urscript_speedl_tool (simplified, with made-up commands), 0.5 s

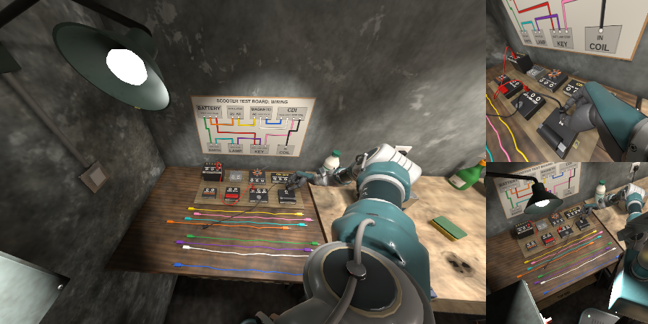R 234 647 538, -67 71 -21, -29 0 96, 0, tips 15 38 124, 17 58 125, 7 45 62, -10 43 56, -22 42 51. Base. Camera 717, 0 66 75, 100 0 0

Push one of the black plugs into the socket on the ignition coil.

speedl(in_tool([-0.014, 0.001, 0.017, 0.01, 0.00, 0.00]), a=5)
rq_move(255)
set_thumb([0.000, 0.000, 0.000])
set_index([0.000, 0.000, 0.000])
set_middle([0.000, 0.000, 0.000])
set_ring([0.000, 0.000, 0.000])
set_little([0.000, 0.000, 0.000])
set_base([0.000, 0.000, 0.000])
